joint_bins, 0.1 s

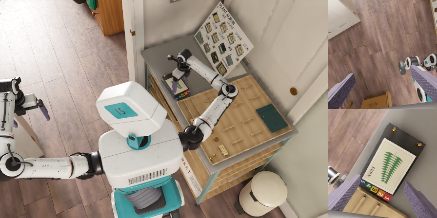R joints 91 59 -86 90 -90 95 -2, 496 -358 74, 1 0 -100, 55 -84 1, 102. L joints 10 134 5 98 135 -98 9, 324 432 313, 0 0 -100, 0 -100 0, 128. Torso joints 316. Base. Camera -442 99 1476, 49 -19 -85, -30 -95 4

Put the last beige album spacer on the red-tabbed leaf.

132 143 124 147 131 127 108 123 128 128 128 128 128 128 128 255 128 128 128 128
